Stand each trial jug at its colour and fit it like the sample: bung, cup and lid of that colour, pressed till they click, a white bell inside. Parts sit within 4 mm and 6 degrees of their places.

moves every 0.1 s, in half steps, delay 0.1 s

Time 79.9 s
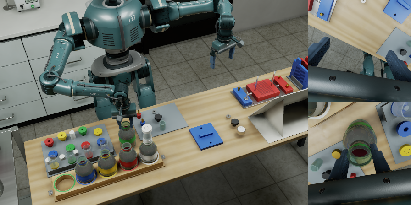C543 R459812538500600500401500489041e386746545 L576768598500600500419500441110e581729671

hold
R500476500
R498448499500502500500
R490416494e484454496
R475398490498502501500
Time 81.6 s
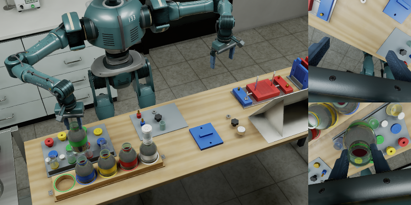C543 R403783509501600500400501498041e349732559 L576768598500600500419500441110e581729671

R405500447500504500500e479498516
R408500451500504500500e485500512
R413502455499504502500e490500509
R427500462e497500503
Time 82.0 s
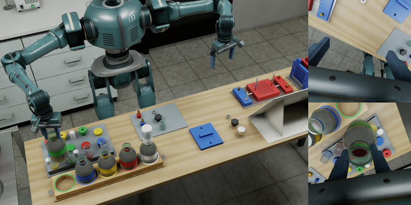C543 R385784499501600500400501501041e345732562 L576768598500600500419500441110e581729671

R446498469500502500500
R463498479
R483496490
hold
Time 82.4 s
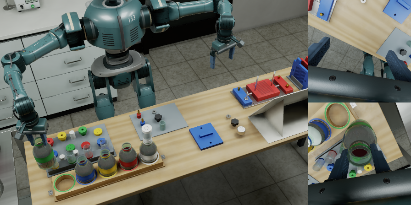C543 R374785493500600500400500502041e345733562 L575768598500600500419500441110e581729671

hold
R501494502
R504496499
R517498487
R534504474
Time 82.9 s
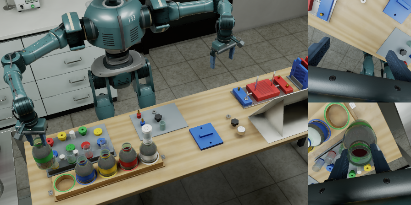C543 R374785493500600500400500502041e345733562 L575768598500600500419500441110e581729671

R555512460
R566524453
R563536456
R549544466
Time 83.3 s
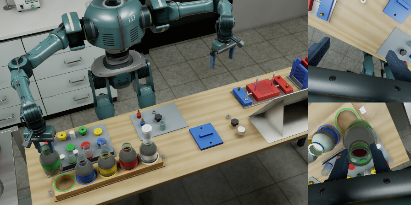C543 R386790483500600500400500502041e360735552 L576768598500600500419500441110e581729671

R531540477
R517534487
R507526494e515504494
R504520499
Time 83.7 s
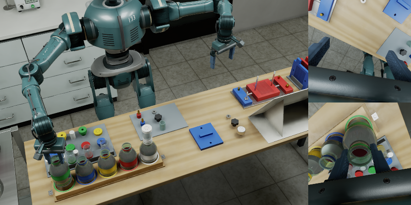C543 R392800479500600500400500502041e367739549 L576768598500600500419500441110e581729671

R501516502
R501516502
R498508501
hold
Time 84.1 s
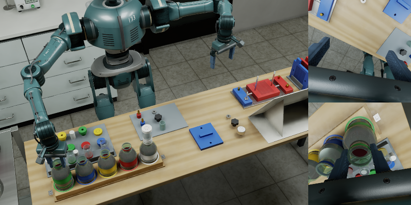C543 R392804478500600500400500502041e368740549 L576768598500600500419500441110e581729671

hold
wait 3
R501492502
hold
hold
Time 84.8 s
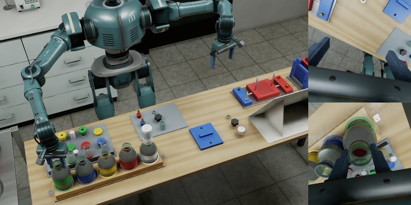C543 R392804478500600500400500502041e368740549 L576768598500600500419500441110e581729671

hold
R501510502
R501524502
R501526502
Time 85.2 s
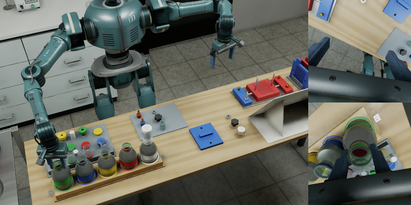C543 R392806479500600500400500502041e368741549 L576768598500600500419500441110e581729671

R502520499500500500513
R502510499
hold
hold
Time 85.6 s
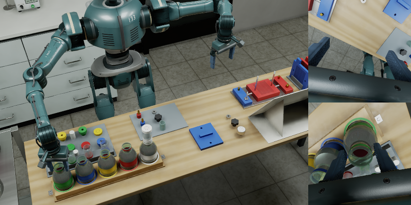C543 R393810478500600499400500502054e369743549 L576768598500600500419500441110e581729671

hold
hold
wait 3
R500502500
hold
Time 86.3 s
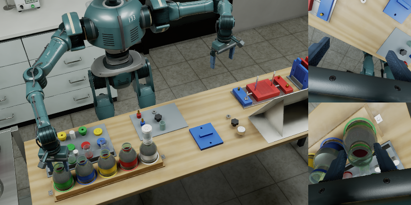C543 R392810479500600500400500502054e369743549 L576768598500600500419500441110e581729671

hold
hold
R500476500500500500505
R499454504500502500500
R499458519500504500500
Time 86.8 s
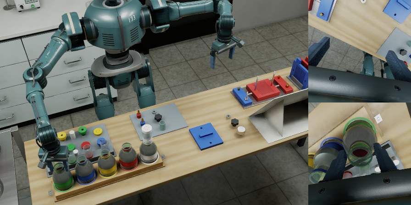C543 R393807479500600500400500502059e368741549 L576768598500600500419500441110e581729671

R497476542500506500497
R497492571500510500500
R495502595500512500500e414490550
R491510604500514500500e418490556
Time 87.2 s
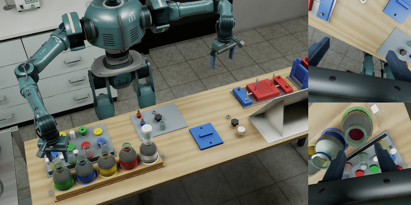C543 R392803490500600499400500508056e353739556 L576768598500600500419500441110e581729671

R490514606502514499500e427494557
R485524604502514499500
R482530600502514499500
R476540594502514499500
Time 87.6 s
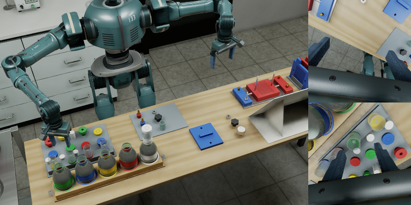C543 R390807513500600499402500518056e338739569 L576768598500600500419500441110e581729671

R470548589502514499500
R467554586502514499500
R467554584502514499500
R471548585500514500500
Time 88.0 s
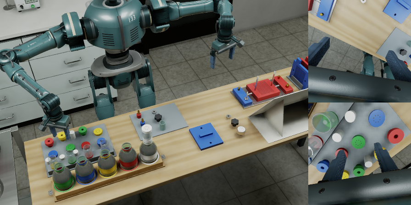C543 R383817532500600499404500529056e330738581 L576768598500600500419500441110e581729671

R475542582500512500500
R482534563502510499500
R487524543502508499500
R493512521
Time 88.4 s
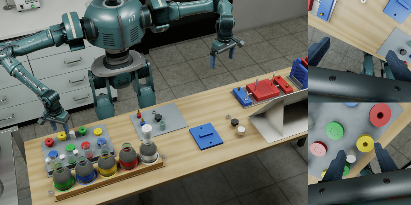C543 R379825547500600500407500536056e326737588 L576768598500600500419500441110e581729671

hold
hold
R499500498
hold
R500500500
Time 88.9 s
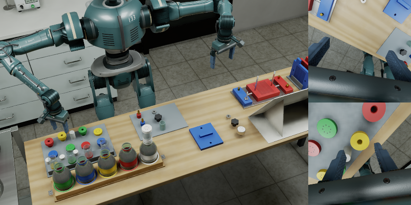C543 R378826549500600500407500538056e325736589 L576768598500600500419500441110e581729671

R498510499500502500500
R494526493500508500500
R494536493500510500500
R497534497500508500500
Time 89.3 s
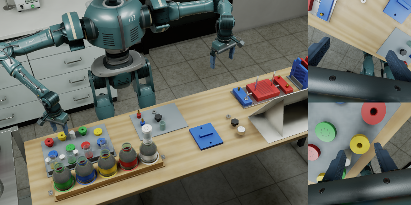C543 R377831549500600500409500542056e326738587 L576768598500600500419500441110e581729671

R500528500
R500524500500502500500
R500518500
hold
